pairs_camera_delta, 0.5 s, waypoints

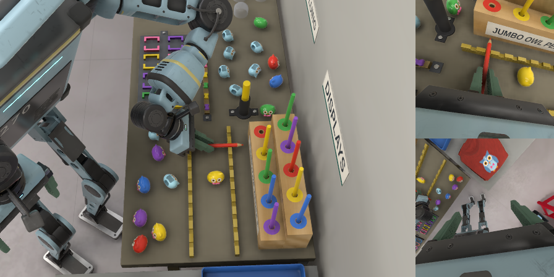R -305 134 866, 0 52 85, -56 71 -44, 110. L 2 18 1381, 71 35 62, 4 85 -52, 12. Camera 1206, 0 -53 -85

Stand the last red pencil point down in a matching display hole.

R: position x=+0 y=+0 z=+0 rotation rx=+0.0 ry=+0.1 rz=+0.0 | L: position x=+0 y=-8 z=-13 rotation rx=+4.7 ry=+1.9 rz=+4.1 grip=-5
